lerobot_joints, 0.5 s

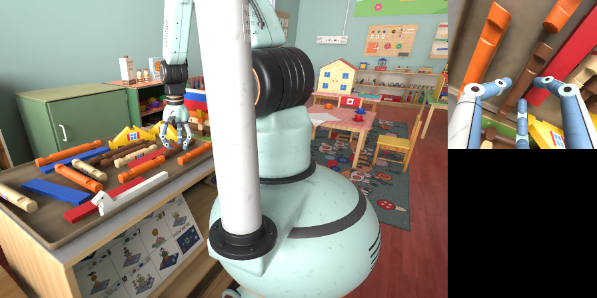R joints 22 31 117 7 26 -32, 385 -166 852, 0 0 -100, 100 8 0, 43, tips 0 -29 147, 25 15 147, -25 14 147. Torso joints 281. Base. Camera -220 441 1197, 51 -76 -40, -83 -56 1
{"j1.pos": 22.1, "j2.pos": 30.8, "j3.pos": 116.9, "j4.pos": 6.7, "j5.pos": 25.5, "j6.pos": -32.5, "grip.pos": 30, "thumb_x.pos": 0.0, "thumb_y.pos": -29.2, "thumb_z.pos": 146.6, "index_x.pos": 25.5, "index_y.pos": 14.8, "index_z.pos": 146.6, "middle_x.pos": -25.4, "middle_y.pos": 14.3, "middle_z.pos": 146.7, "t1.pos": 281.1, "forward.pos": 0.0, "left.pos": 0.0, "turn_left.pos": 0.0}

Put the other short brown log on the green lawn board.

{"j1.pos": 22.6, "j2.pos": 30.4, "j3.pos": 118.4, "j4.pos": 7.2, "j5.pos": 24.5, "j6.pos": -33.4, "grip.pos": 30, "thumb_x.pos": 0.0, "thumb_y.pos": -28.8, "thumb_z.pos": 146.6, "index_x.pos": 25.6, "index_y.pos": 14.9, "index_z.pos": 146.5, "middle_x.pos": -25.8, "middle_y.pos": 14.7, "middle_z.pos": 147.1, "t1.pos": 281.0, "forward.pos": 0.0, "left.pos": -0.2, "turn_left.pos": 0.0}
